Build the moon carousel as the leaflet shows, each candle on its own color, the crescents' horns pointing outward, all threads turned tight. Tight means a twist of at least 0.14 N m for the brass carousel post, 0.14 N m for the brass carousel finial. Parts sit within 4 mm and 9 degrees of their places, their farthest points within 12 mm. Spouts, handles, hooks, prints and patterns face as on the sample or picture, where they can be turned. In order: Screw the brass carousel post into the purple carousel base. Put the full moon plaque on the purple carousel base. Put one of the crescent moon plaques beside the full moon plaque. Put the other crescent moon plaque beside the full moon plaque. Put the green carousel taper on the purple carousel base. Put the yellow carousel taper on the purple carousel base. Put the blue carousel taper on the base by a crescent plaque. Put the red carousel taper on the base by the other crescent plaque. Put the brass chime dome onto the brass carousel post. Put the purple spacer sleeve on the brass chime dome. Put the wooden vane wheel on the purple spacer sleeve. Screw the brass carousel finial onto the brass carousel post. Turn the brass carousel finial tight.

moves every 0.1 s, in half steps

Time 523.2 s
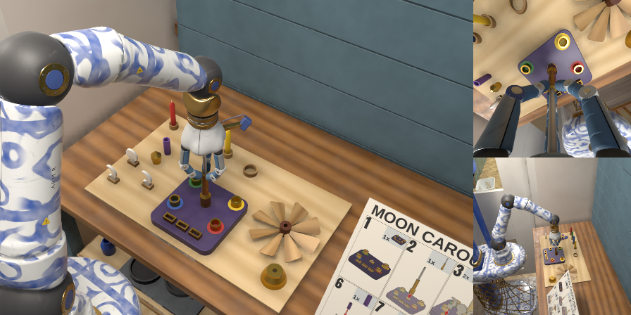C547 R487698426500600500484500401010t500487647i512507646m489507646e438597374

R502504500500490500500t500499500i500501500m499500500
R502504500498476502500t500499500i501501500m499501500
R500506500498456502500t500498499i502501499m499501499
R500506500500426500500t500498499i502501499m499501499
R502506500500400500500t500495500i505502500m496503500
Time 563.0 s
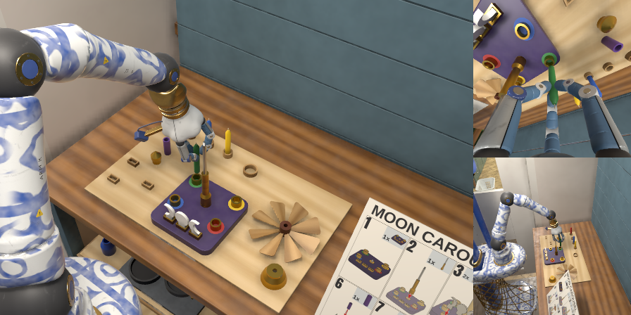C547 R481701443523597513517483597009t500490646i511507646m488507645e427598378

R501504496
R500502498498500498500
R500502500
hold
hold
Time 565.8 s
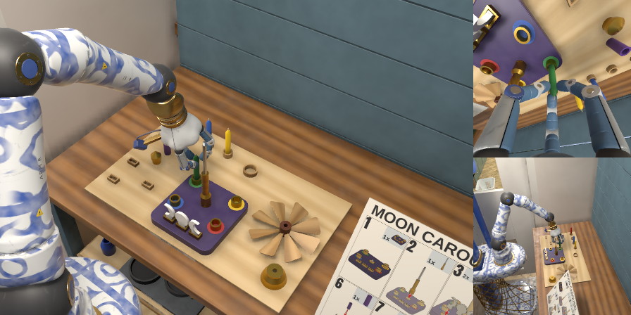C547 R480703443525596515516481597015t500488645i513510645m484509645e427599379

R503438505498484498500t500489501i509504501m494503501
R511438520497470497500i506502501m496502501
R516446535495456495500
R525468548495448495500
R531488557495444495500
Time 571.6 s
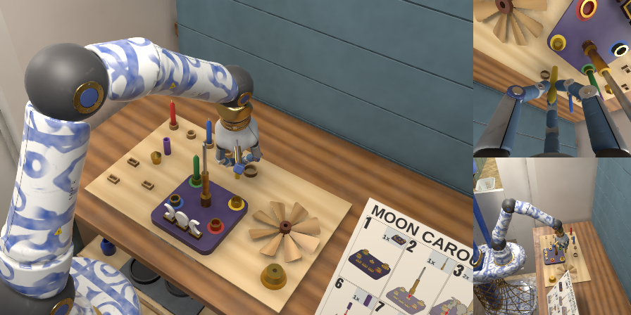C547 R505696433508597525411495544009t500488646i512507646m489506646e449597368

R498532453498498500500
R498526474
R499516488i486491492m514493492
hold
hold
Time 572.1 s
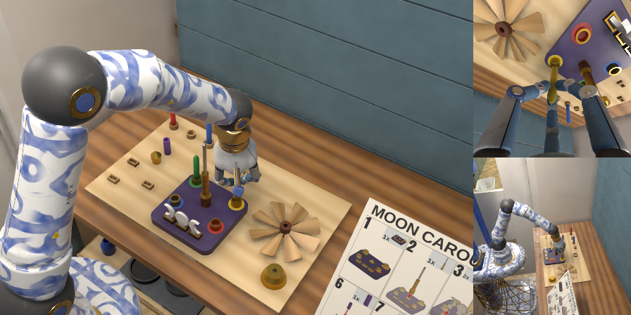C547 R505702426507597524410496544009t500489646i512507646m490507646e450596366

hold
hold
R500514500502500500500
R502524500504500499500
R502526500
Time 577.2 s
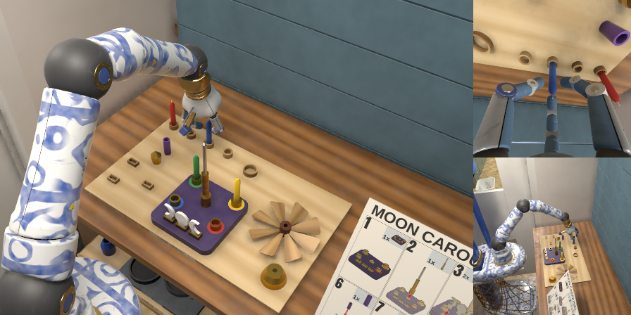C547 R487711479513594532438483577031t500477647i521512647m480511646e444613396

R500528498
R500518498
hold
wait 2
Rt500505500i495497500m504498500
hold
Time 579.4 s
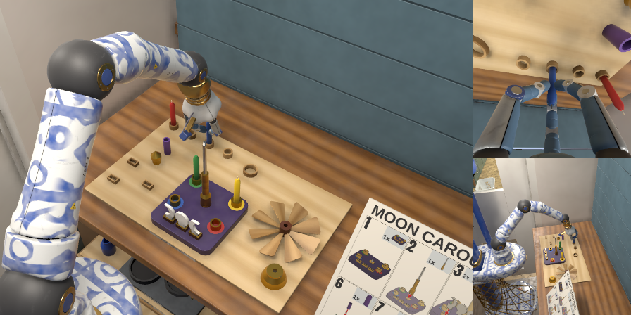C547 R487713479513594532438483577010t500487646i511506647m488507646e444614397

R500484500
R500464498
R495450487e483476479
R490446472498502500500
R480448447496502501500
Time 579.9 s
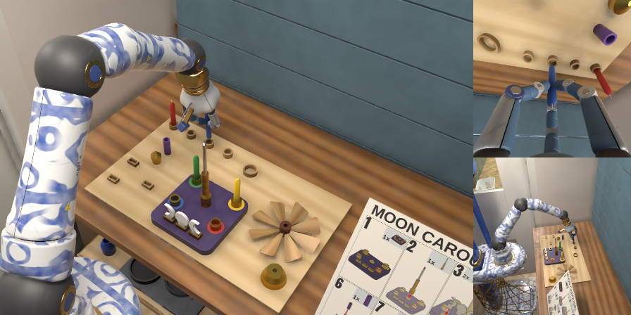C547 R485703476513594532439483577010t500487646i511506647m488506646e441609392

R473454424497502503500t500509496i488493493m510495494
R466462413495504503500t500510495i487492492m512494493
R465472409492504502500t500512495i485491491m513493493
R467484407492504502500t500511494
R468492405495504503500
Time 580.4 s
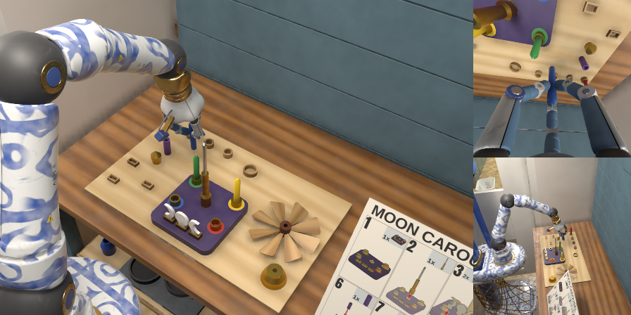C547 R477694452513595527441485580009t500488646i511506647m489507646e435596372

R468504405495504503500
R471516406492504502500
R476526419
R481532434497502503500
R488534457t500509495i488492492m510494494
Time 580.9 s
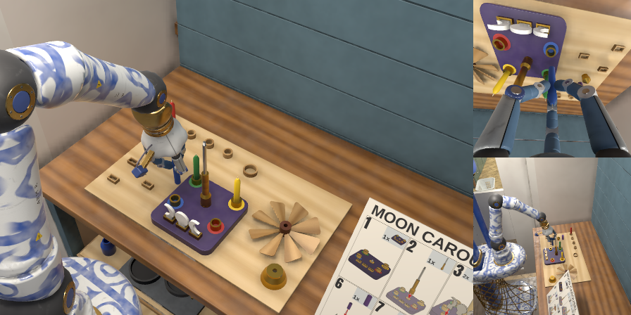C547 R470698429512596524444486582009t500488646i511506646m489507646e433590355

R495530477t500508496i489493493m509495495
R498518490t500507497i490493494m508496496
R500506498498500500500
hold
hold
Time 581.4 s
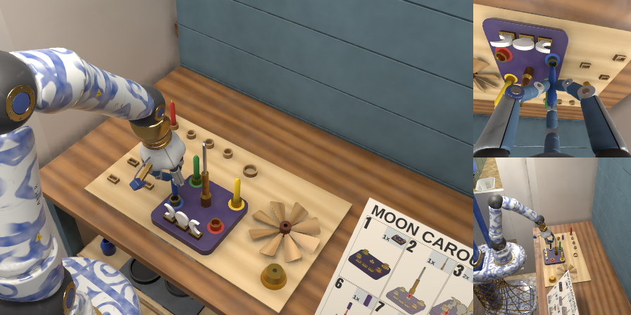C547 R469701426512597523444487582010t500487646i511506646m488506646e433590356

hold
R498512498500500498500
R498522498502500498500
R498524500502500498500
R500520500
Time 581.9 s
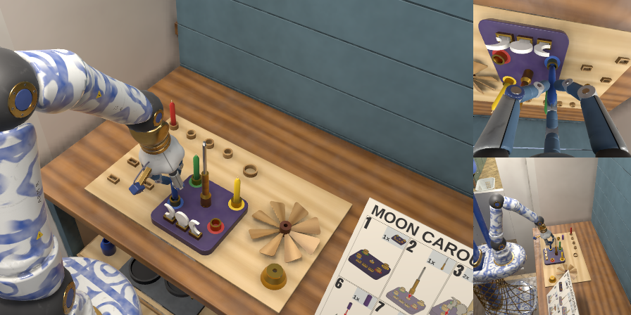C547 R469705426513596524444487582010t500487646i511506646m488506646e433591358

R500518500
R500518500
R500522498t500509496i489493494m509495496
R500524500t500510495i488492493m510494494
R500522500t500511495i487490492m512493494
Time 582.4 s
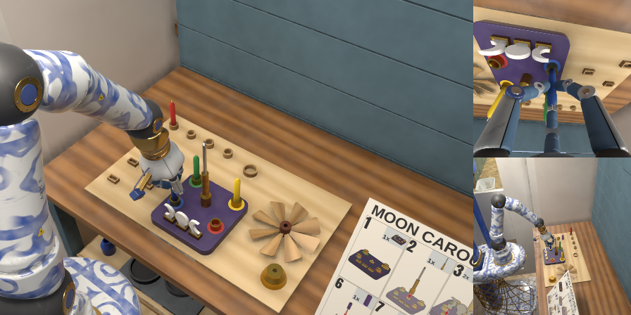C547 R469709426513596524444487582009t500488646i510506646m488507646e433592361

R500520500t500511494i486490491m513493492
R500516500500500500500m513493493
Ri487490492
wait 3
R500514500
R500510500t500505498i494494497m507496497
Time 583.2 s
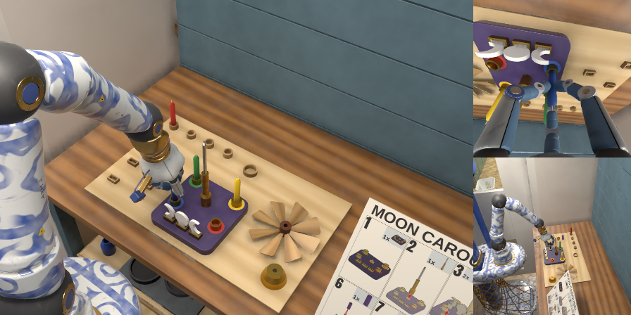C547 R469710426513596524444487582009t500488645i510506646m488507645e434592361

R500504500t500499500i499500500m501500500
R502502500i501500500m499500500
R502502500t500499500i501501500m499501500
R500492500t500498499i502501499m498501499
R500474500t500497500i502501500
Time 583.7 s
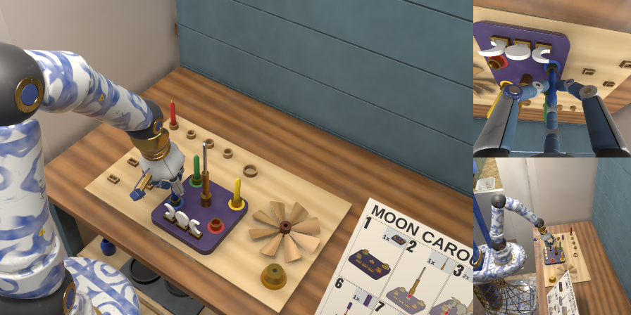C547 R469708426513596524444488582014t500485645i512508646m486508646e433592360

R500452502t500491500i508504500m494504500
R499434506t500492501m494504501
R498426521500498500500
R497428544502496500500
R494442567502494500500
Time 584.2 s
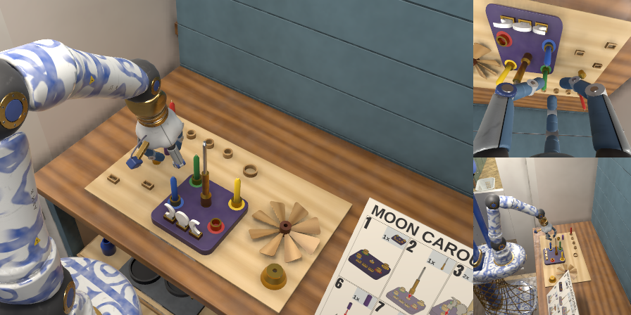C547 R469689433513596525442487581030t500477646i519512646m480512646e432590352

R492462586502492500500i501500500
R491480596504490499500
R490496601504488499500e496520575
R491510598504488501500e495526579
R492520592506488499500
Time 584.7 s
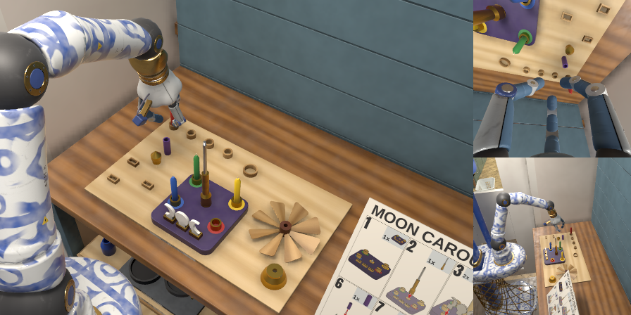C547 R466686459510596528435485574030t500477646i520512646m480512646e432594370

R493528590508490498500
R492536592506490499500
R492542592506488499500
R492544592506490499500
R494542583506492499500
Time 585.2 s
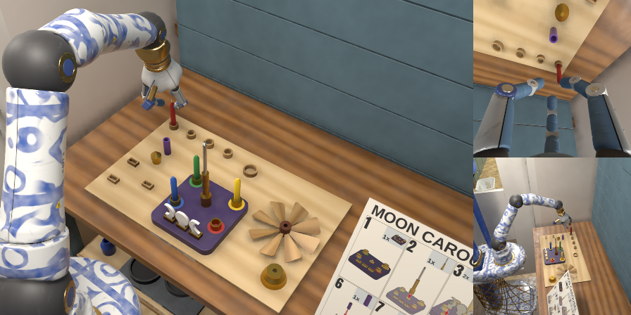C547 R463695484509594532428484567030t500477646i520512646m480512646e433606390

R494542573506492499500
R496536556
R498528537
R500520520502498500500
hold
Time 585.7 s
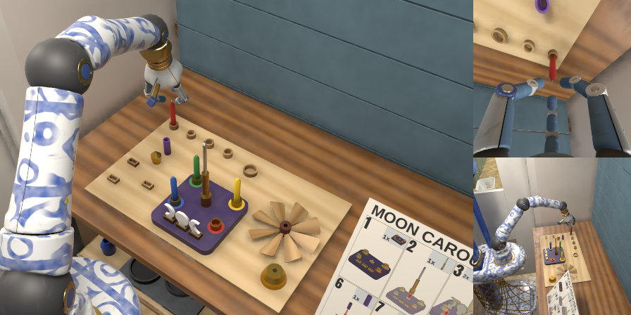C547 R462702496508594534425483564030t500477646i520512646m480512646e435616401

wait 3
R500502500
hold
hold
R500516500
R498532500
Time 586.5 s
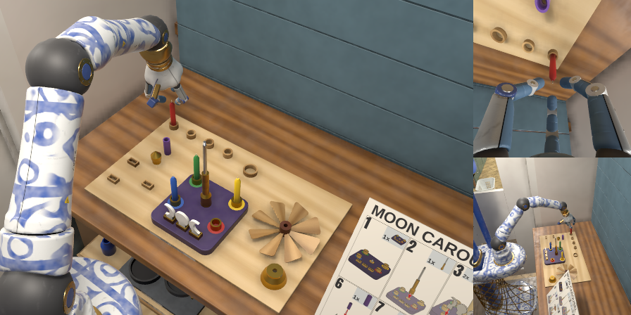C547 R462703496508594534425483564030t500477646i520512646m480512646e435616401

R498542500
R500544500
R500536500
R500528500
R500516500
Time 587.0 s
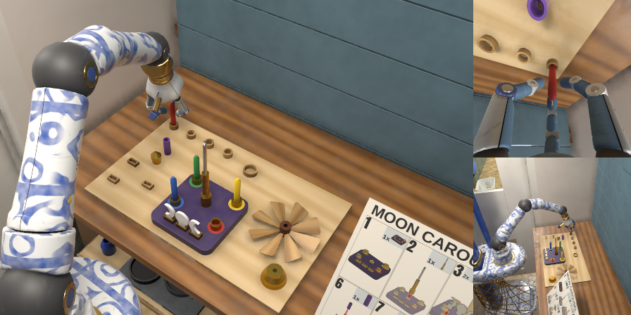C547 R462713496508594534425483564030t500477646i520512646m480512646e436620404

R500506498
hold
hold
Rt500502500i498499500m502499500
Rt500504500i496498500m504498500
R500502500
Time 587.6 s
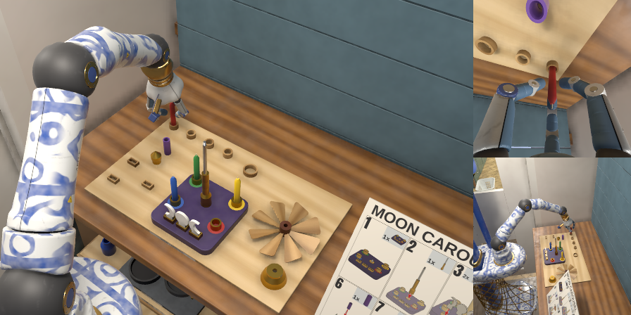C547 R462713496508594534425483564027t500479646i519511646m481511646e436620404

Rt500504500i496498500m504498500
Rt500504500i496498500m504498500
Ri496498500m504498500
Rt500504500i496498500m504498500
Rt500504500i496498500m504497500
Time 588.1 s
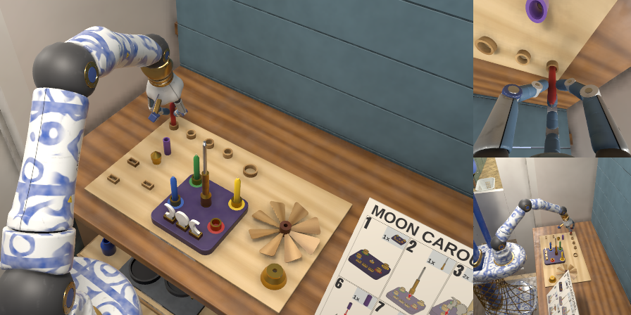C547 R462713496508594534425483564014t500485646i513508646m487508647e436620404

Ri496498500m504497500
Rt500499500i500499500m502499500
Rt500503498i495496497m505497497
Rt500508496i489493493m511494493
Rt500512494i485492491m514492491
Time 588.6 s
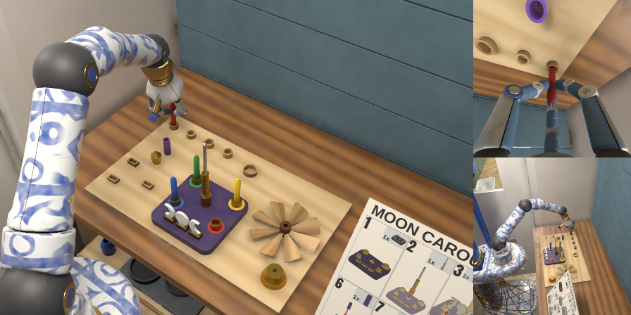C547 R462713496508594534425483564010t500486646i511506646m489506646e436620404

hold
hold
R500484500i487492492
R502464498
R503452487500502502500
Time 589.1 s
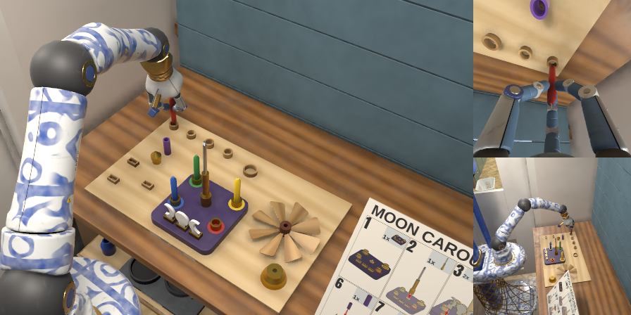C547 R462708495508593535425483564009t500487646i511506646m490506645e435618403

R508448470500506502500
R512448444498510500500
R514450425496512501500
R516454415497512503500
R514460409497514503500e484448430
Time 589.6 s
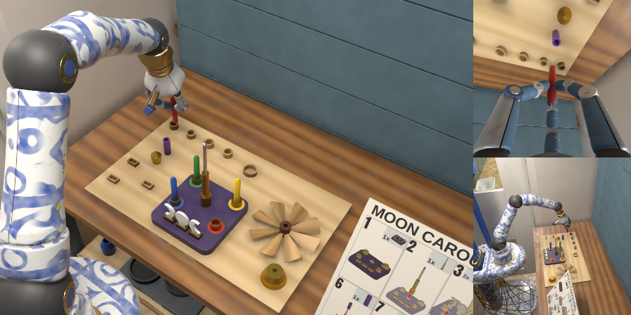C547 R466694477509594533432482571009t500487646i511506646m490506645e434605389

R510464406496516501500
R505466405494518501500
R505470405495518503500
R503472403495518503500
R501472403494520501500
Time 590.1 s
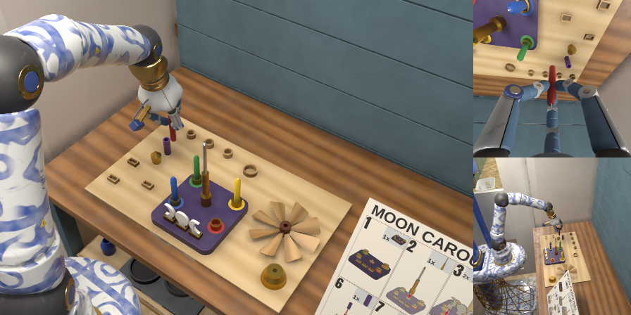C547 R467685451513595528445483582009t500487646i511506646m490506645e431593367

R501476402494520501500m511492493
R503480401494520501500
R508484400494520501500
R515494402496518501500
R529506410496518501500
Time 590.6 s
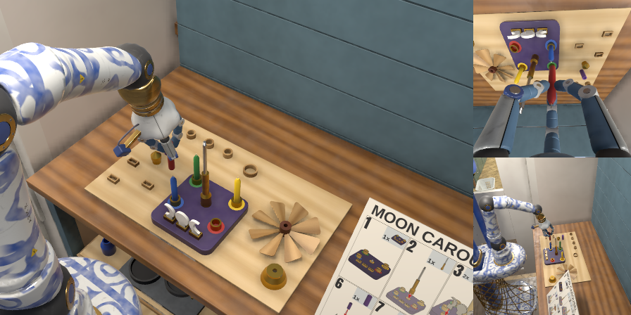C547 R470681424516596524461484591009t500487646i511506646m490506645e432589342

R548524422496518501500
R564540437496518499500
R570552456496516499500
R571558470496514501500
R561560480498512500500
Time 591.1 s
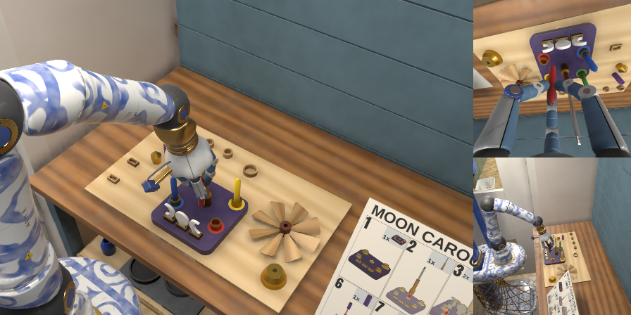C547 R487693411518597518475487596009t500487646i511506646m490506645e433589343

R548556487500508498500
R529544493500504498500
R514532499500504498500
R504518499
hold
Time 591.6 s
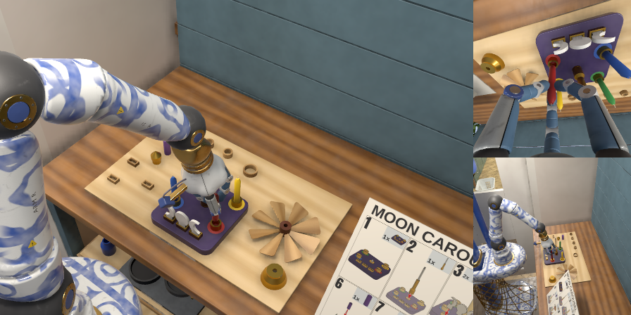C547 R493701409520596517478487597009t500487646i511506646m490506645e436590354

R500502500
hold
Ri488491492
hold
hold
R501512504500500498500
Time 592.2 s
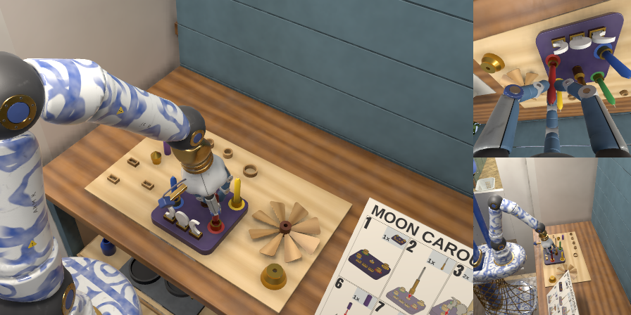C547 R493702410521596517478487597009t500487646i511506646m490506645e435590354

R499522506497500497500
R499524504497500497500
R500520502
R500518498
R500518500
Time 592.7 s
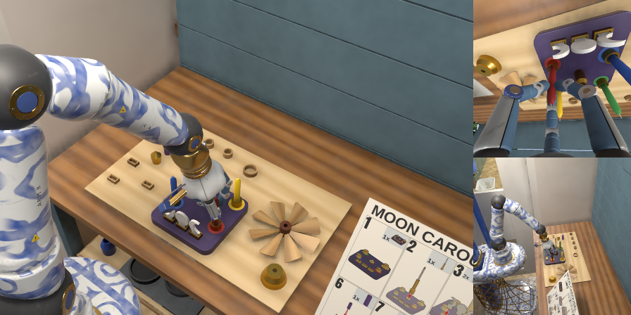C547 R493707410522596516478489597009t500487646i511506645m490506645e436591359

R500520500
R500522500
R500522500
R500520500
R500516500
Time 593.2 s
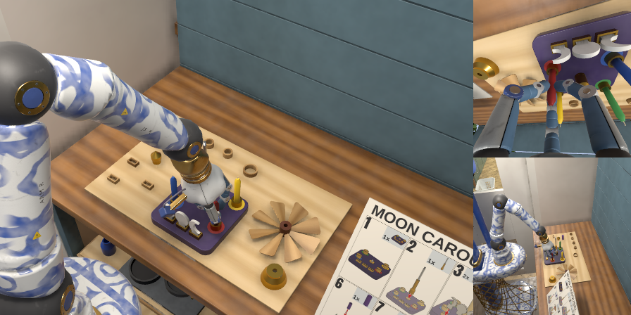C547 R493709410523596516478489597009t500487645i510506645m489506645e437592362

hold
Ri487492493m513493493
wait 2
R500508500t500505498i494496497m507496497
R502502500t500499500i500499500m500499500
R502502500i501500500m499500500
R500498500t500498500i501500500m499500500
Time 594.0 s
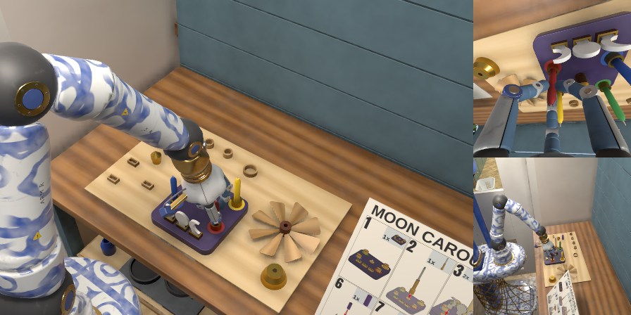C547 R493709410522596516478489597012t500486645i511507645m488507646e437592361

R500482500t500498500i501501500m498501500
R502464500t500498499i502501499m498501499
R503442497500504502500t500491500i509505500m492505500
R510432492499508504500t500485501i514507501m487508501
R524442480498512509500t500485502i514508502m486508501
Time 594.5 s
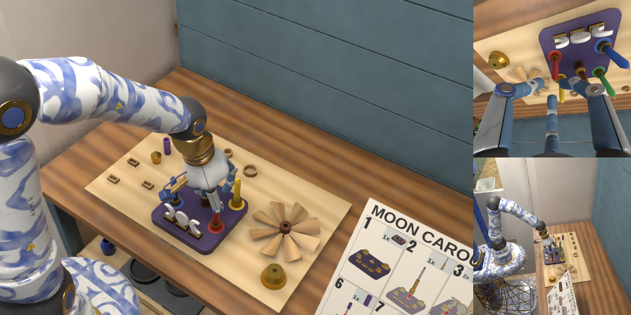C547 R495695409521597515482489598034t500474646i521513646m479512646e435590352

R538464467496516511500t500490501i510505501
R553492453495520513500
R563518443495526513500
R569540440493528516500e534518568
R567552440493530516500e546528580
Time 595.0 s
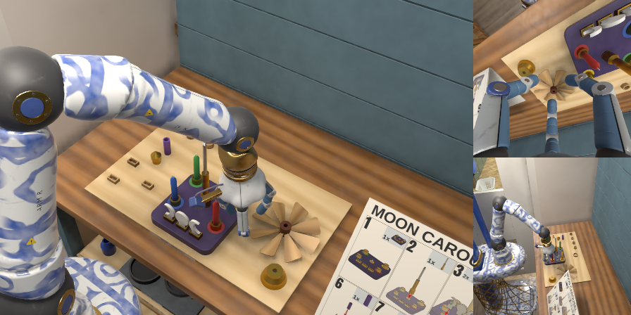C547 R510698394509599507506492600049t500467646i528516647m472516647e440592359

R560560446493528514500
R553562451492524512500
R542558460493520508500
R534554468495514505500
R522542479497510503500
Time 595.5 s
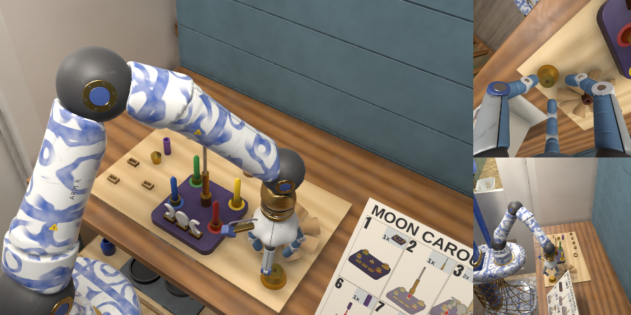C547 R522713383500600500525500597049t500467646i528516647m472516647e456602374

R513530487498506502500
R505518495
R502508498
hold
R500500500
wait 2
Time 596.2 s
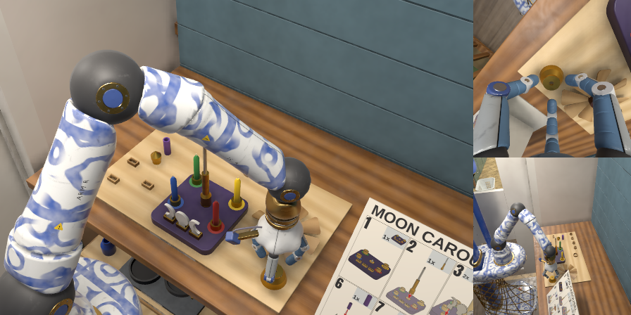C547 R524716382500600500527500596049t500467646i528516647m472516647e460604376

R504516499
R508530498
R506532501
R500526500
R498516498
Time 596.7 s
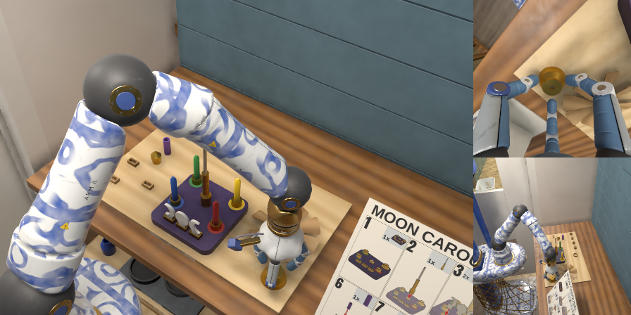C547 R524721382500600500527500596049t500467646i528516647m472516647e463607378

R500506500
hold
R500502500
Rt500502500i498499500m502499500
Rt500505500i496498500m504498500
hold
Rt500505500i496498500m504498500
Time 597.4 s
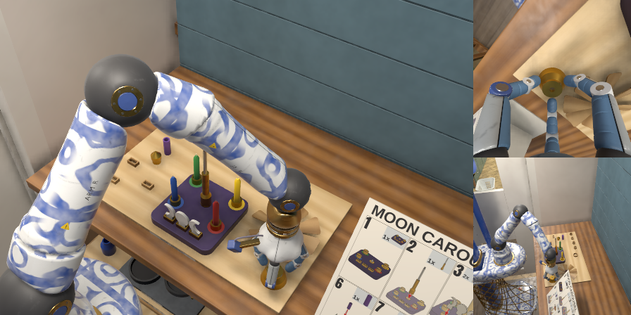C547 R524722382500600500527500596044t500470646i526515647m474515647e463607378

Rt500505500i496498500m504498500
Rt500505500i496498500m504498500
Rt500505500i496498500m504497500
Rt500505500i496497500m504497500
Rt500500501i496497500m504497500
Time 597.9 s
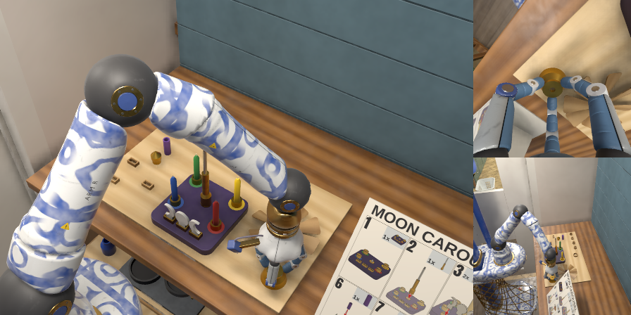C547 R524722382500600500527500596031t500477647i521512647m479512647e463607378

Rt500501499i499499499m502499499
Rt500505498i495497498m506497498
Rt500509496i491495495m509495495
Rt500510496i489494495m511494495
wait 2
R500484500
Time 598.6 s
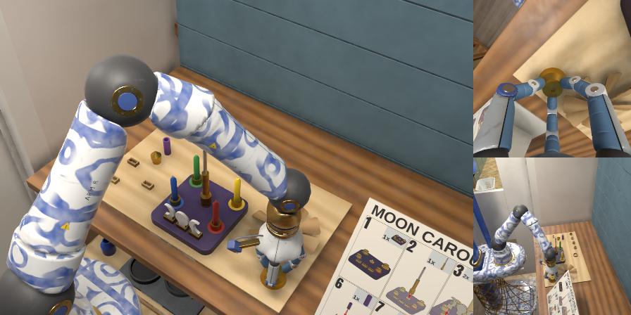C547 R524722382500600500527500596028t500478646i519512646m481511646e463607378

R498462502500500498500t500508497
R490440510503500495500
R482426518507498492500
R473420526511498487500
R469418536515498482500
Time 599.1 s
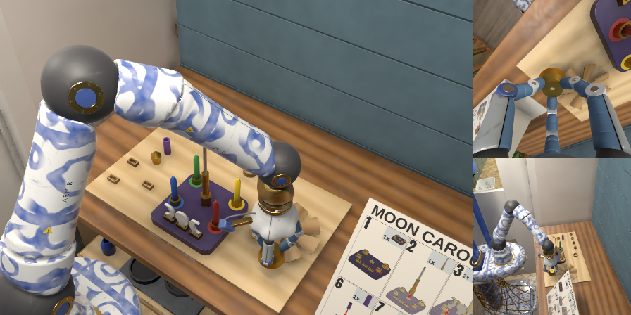C547 R521705386506600505526493596028t500478646i519512646m481511646e451597369

R471416533515498482500
R472414531513498485500
R471418537510498488500
R465424545507496492500
R459434554500496500500
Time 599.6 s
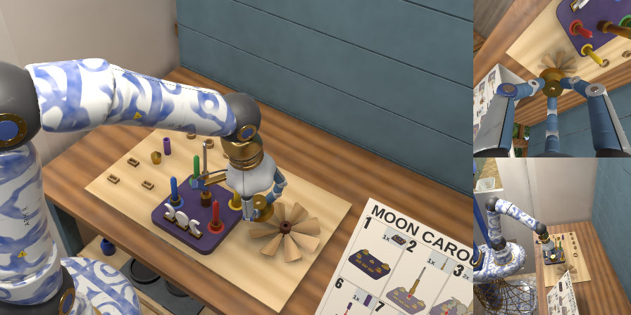C547 R512682396520597516521480596028t500478646i519512646m481511646e437589347

R454442559493498508500
R449450567489498515500
R448456569485496518500
R446464571484496520500
R446472569485498518500e497514570
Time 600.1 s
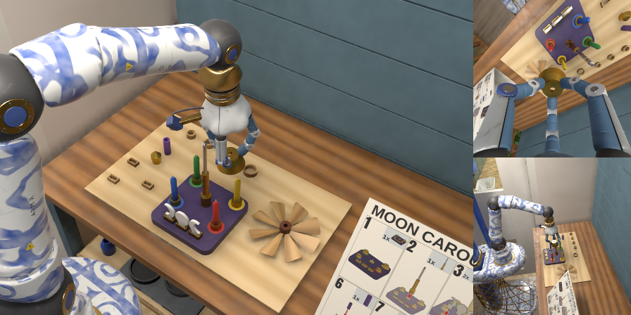C547 R498667414507600506521493598028t500478646i519512646m481511646e436590355

R450480562491498514500
R456488553494498510500
R469496538497500505500
R481504527i490493495m510493495
R490504512
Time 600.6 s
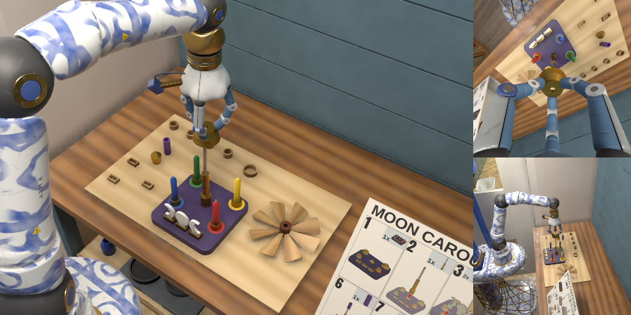C547 R488664426500600500520500598028t500478646i519512646m481511646e435593365

hold
hold
hold
hold
R500516498
R500532498
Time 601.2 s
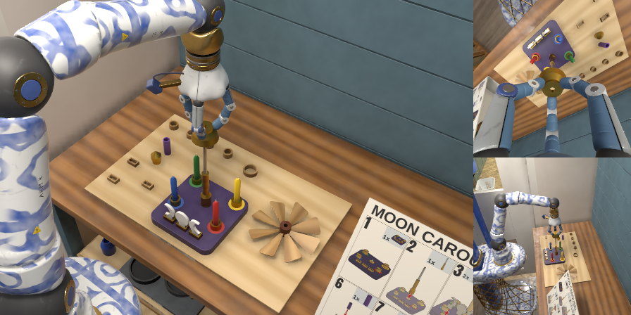C547 R487666426500600500520500598028t500478646i519511646m481511646e435593365

R500540500500500498500
R500542500
R498538498
R500534498
R500540500
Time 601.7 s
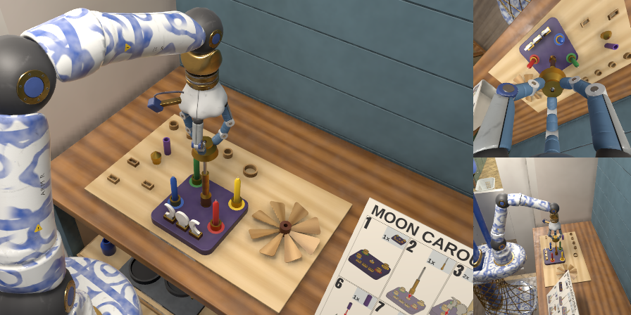C547 R487676426501600500520500598028t500478646i519511646m481511646e435594367

R500550500
R500558500
R500562498
R500560498
R500554500i491493496
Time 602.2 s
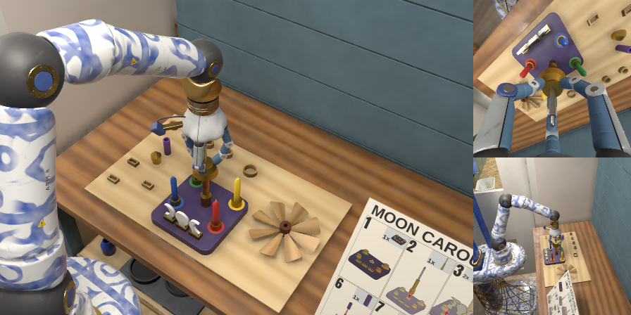C547 R487691426501600500520500598028t500478646i519511646m481511646e436596373

R502538500
R500524500
R500512500
hold
hold
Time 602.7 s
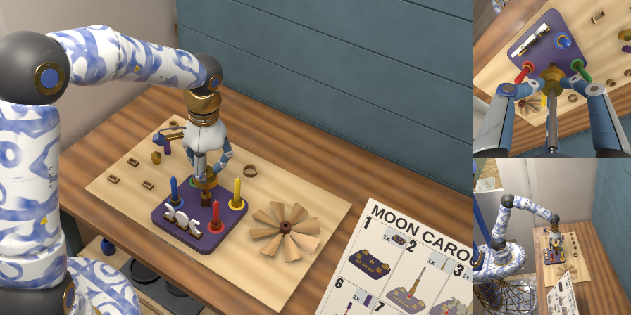C547 R487697426501600500520500598028t500478646i520511646m481511646e436597375

R500502500t500504498i495497498m505497498
Rt500501500i499500500m500500501
R502500500t500499500i501501500m499500500
R502496500t500499500i502501500m499501500
R502482500t500498500i502501500m498501500
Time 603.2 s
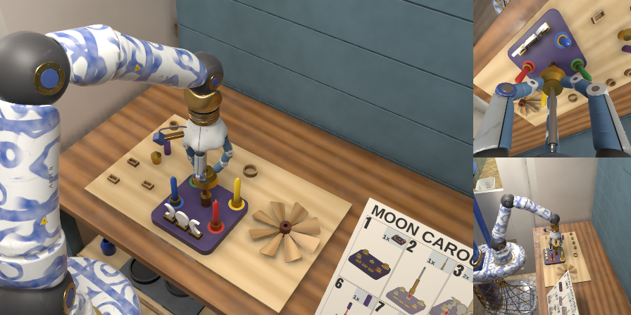C547 R487696426501600500520500598032t500476647i522512646m480512647e436597375

R500462500t500497500i502501500m498501500
R498440500t500491500i507504500m492504500
R500424500m493504500
R500422500
R498428502m497502500
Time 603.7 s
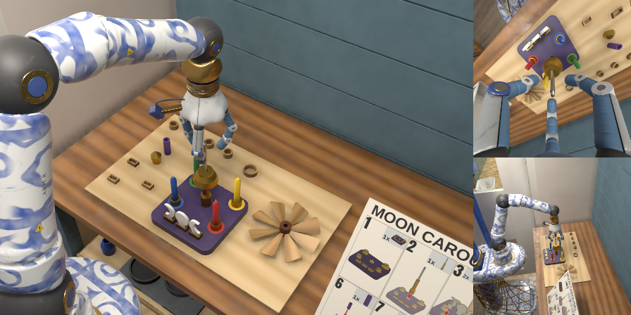C547 R487679426501600500520500598048t500468647i528516646m473515647e435594368

R491442514500496500500
R480458531503492497500
R467484553505488495500e485504514
R458510567507486494500e481508527
R455538574508482492500
